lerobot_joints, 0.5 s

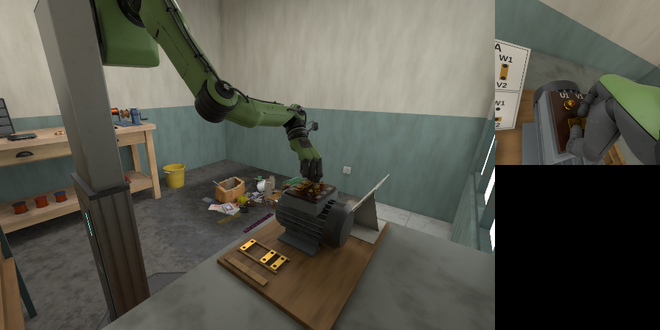R joints 2 37 77 -99 116, 334 -543 190, -2 -8 -100, -55 -83 8, 8, tips 17 30 107, 18 64 108, 7 43 73, -10 40 66. Torso joints 944. Base. Camera -271 -861 469, 68 66 -32, 70 -72 -1
{"j1.pos": 2.2, "j2.pos": 37.5, "j3.pos": 77.2, "j4.pos": -99.2, "j5.pos": 116.1, "grip.pos": 9, "thumb_x.pos": 17.4, "thumb_y.pos": 30.1, "thumb_z.pos": 106.5, "index_x.pos": 17.6, "index_y.pos": 63.9, "index_z.pos": 108.0, "middle_x.pos": 6.7, "middle_y.pos": 43.1, "middle_z.pos": 73.2, "ring_x.pos": -9.8, "ring_y.pos": 40.4, "ring_z.pos": 65.6, "t1.pos": 943.5, "forward.pos": 0.0, "left.pos": 0.0, "turn_left.pos": 0.0}

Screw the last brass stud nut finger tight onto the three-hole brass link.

{"j1.pos": -22.0, "j2.pos": 48.6, "j3.pos": 93.5, "j4.pos": -61.9, "j5.pos": 82.2, "grip.pos": 1, "thumb_x.pos": 17.4, "thumb_y.pos": 35.1, "thumb_z.pos": 106.6, "index_x.pos": 18.6, "index_y.pos": 58.9, "index_z.pos": 108.0, "middle_x.pos": 5.7, "middle_y.pos": 43.2, "middle_z.pos": 74.1, "ring_x.pos": -9.9, "ring_y.pos": 40.4, "ring_z.pos": 65.7, "t1.pos": 943.5, "forward.pos": 0.0, "left.pos": 0.0, "turn_left.pos": 0.0}
